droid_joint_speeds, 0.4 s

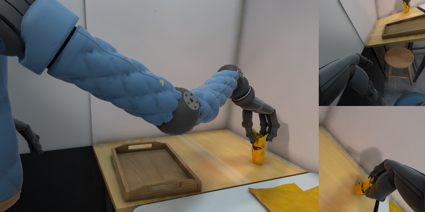R joints 51 35 -17 61 8 -71 35, 656 -547 834, -3 -15 -99, 78 -62 7, 26, tips 17 23 124, 25 65 124, 6 67 124, -14 61 121. L joints -4 17 -35 141 2 -88 34, 313 74 793, -11 -21 -97, -98 19 7, 96, tips 17 13 122, 29 -106 123, 6 -107 125, -18 -107 121. Torso joints 320. Camera -230 -631 1123, 88 41 -23, 43 -90 0

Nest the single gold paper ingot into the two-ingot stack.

[-0.03, -0.03, -0.01, -0.08, -0.03, 0.10, 0.02, 0.74, 0.000, 0.000, 0.000, 0.000, 0.000, 0.000, 0.000, 0.000, 0.000, 0.000, 0.000, 0.000, 0.00, 0.00, 0.00, 0.00, 0.00, 0.00, 0.00, 0.00, 0.000, 0.000, 0.000, 0.000, 0.000, 0.000, 0.000, 0.000, 0.000, 0.000, 0.000, 0.000, 0.000]
